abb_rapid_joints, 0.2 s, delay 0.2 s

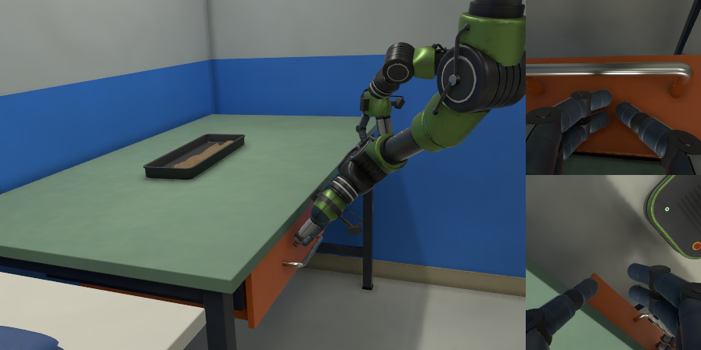R joints 0 -27 118 -30 -58 -130, 354 -266 882, 7 0 -100, -76 64 -6, 28, tips 0 -23 145, 12 22 147, -12 22 147. L joints -45 1 60 -57 -71 -16, 462 25 738, 61 -14 -78, 20 98 -2, 4, tips 0 11 146, 12 -10 147, -12 -10 147. Torso joints 743. Base. Camera 136 1033 1204, 36 -89 -28, -93 -36 -5
T_ROB_R: MoveAbsJ [-0.3,-27.4,118.0,-29.8,-57.6,-129.9], vmax, fine, tool0;
T_ROB_R: g_MoveTo 27.5;
T_ROB_R: Set_thumb [0.0,-23.0,145.4];
T_ROB_R: Set_index [11.5,21.6,146.6];
T_ROB_R: Set_middle [-11.5,21.6,146.8];
T_ROB_L: MoveAbsJ [-45.2,1.4,60.1,-56.8,-70.6,-16.3], vmax, fine, tool0;
T_ROB_L: g_MoveTo 4.0;
T_ROB_L: Set_thumb [0.0,10.9,145.7];
T_ROB_L: Set_index [11.5,-10.1,146.5];
T_ROB_L: Set_middle [-11.5,-10.2,146.8];
Set_torso [743.1];
Set_base [0.0,0.0,0.0];

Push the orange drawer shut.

T_ROB_R: g_MoveTo 27.7;
T_ROB_R: Set_thumb [0.0,-23.3,145.5];
T_ROB_R: Set_index [11.5,21.5,146.6];
T_ROB_R: Set_middle [-11.5,21.5,146.9];
T_ROB_L: MoveAbsJ [-46.9,-0.4,62.9,-55.9,-72.4,-16.3], vmax, fine, tool0;
T_ROB_L: g_MoveTo 4.4;
T_ROB_L: Set_thumb [0.0,10.7,145.4];
T_ROB_L: Set_index [11.5,-10.4,146.3];
T_ROB_L: Set_middle [-11.5,-11.3,147.6];
Set_base [0.0,-0.2,0.0];
